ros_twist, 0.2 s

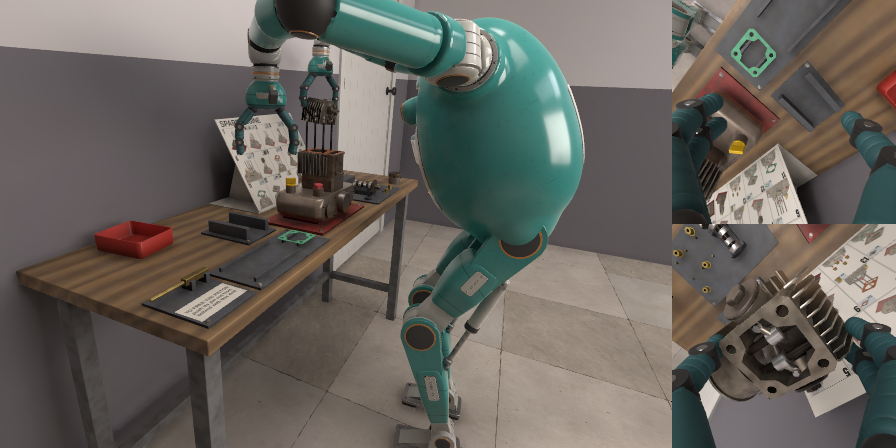R 519 -279 994, -1 0 -100, 71 70 0, 101, tips 0 -59 147, 12 60 147, -12 58 147. L 464 248 913, 0 0 -100, 82 57 0, 103, tips 0 61 146, 12 -60 147, -12 -60 147. Base. Camera 39 1105 1063, 26 -91 -33, -96 -29 4

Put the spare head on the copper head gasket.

right_twist: {linear: {x: -0.021, y: 0.075, z: 0.049}, angular: {x: 0.03, y: 0.04, z: -0.53}}
right_gripper: {position: 0.086}
right_thumb: {thumb_x: 0.000, thumb_y: 0.000, thumb_z: 0.000}
right_index: {index_x: 0.000, index_y: 0.000, index_z: 0.000}
right_middle: {middle_x: 0.000, middle_y: 0.000, middle_z: 0.000}
left_twist: {linear: {x: 0.000, y: 0.000, z: 0.000}, angular: {x: 0.00, y: 0.00, z: 0.00}}
left_gripper: {position: 0.103}
left_thumb: {thumb_x: 0.000, thumb_y: 0.000, thumb_z: 0.000}
left_index: {index_x: 0.000, index_y: 0.000, index_z: 0.000}
left_middle: {middle_x: 0.000, middle_y: 0.000, middle_z: 0.000}
cmd_vel: {linear: {x: 0.000, y: 0.000}, angular: {z: 0.00}}
